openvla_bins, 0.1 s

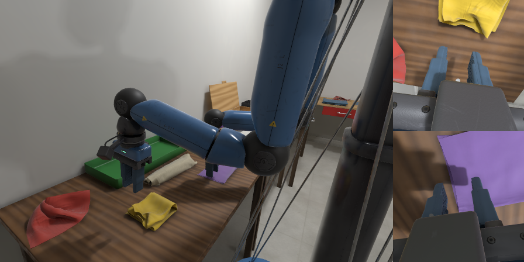R 64 163 838, 0 93 38, 54 -31 78, 35. L -175 145 562, -9 93 34, 84 25 -48, 30. Base. Camera 456, 4 -95 -32

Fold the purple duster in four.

128 132 130 128 128 128 95 128 128 128 128 128 128 82 128 128 128
